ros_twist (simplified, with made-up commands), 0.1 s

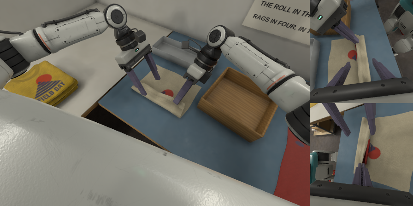R 453 56 37, -41 27 -87, 86 -19 -47, 2. L 465 179 69, -10 -46 -88, -98 22 0, 86. Base. Head 22 58. Camera 134 26 509, 49 20 -85, 37 -93 0

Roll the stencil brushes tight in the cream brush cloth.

right_twist: {linear: {x: 0.007, y: 0.001, z: 0.008}, angular: {x: 0.00, y: 0.00, z: 0.00}}
right_gripper: {position: 0.015}
left_twist: {linear: {x: 0.000, y: 0.000, z: 0.000}, angular: {x: 0.00, y: 0.00, z: 0.00}}
left_gripper: {position: 0.086}
cmd_vel: {linear: {x: 0.000, y: 0.000}, angular: {z: 0.00}}
head: {pan: 0.00, tilt: 0.00}
